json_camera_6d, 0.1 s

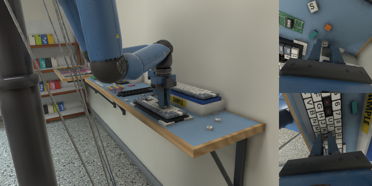R 103 46 854, 5 96 26, 89 -16 42, 17. L 100 -6 1108, 6 96 26, 80 -20 56, 28. Base. Camera 319, -6 -96 -26
{"right": {"position": [0.103, 0.046, 0.854], "rotation": [-0.450, -0.207, 0.869, 0.892, -0.162, 0.423], "gripper": 0.017}, "left": {"position": [0.100, -0.006, 1.108], "rotation": [-0.593, -0.176, 0.786, 0.803, -0.197, 0.562], "gripper": 0.028}, "base": [0.000, 0.000, 0.000]}

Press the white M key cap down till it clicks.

{"right": {"position": [0.102, 0.051, 0.854], "rotation": [-0.450, -0.207, 0.869, 0.892, -0.161, 0.423], "gripper": 0.013}, "left": {"position": [0.102, 0.009, 1.109], "rotation": [-0.594, -0.175, 0.785, 0.803, -0.199, 0.562], "gripper": 0.028}, "base": [0.000, 0.000, 0.000]}
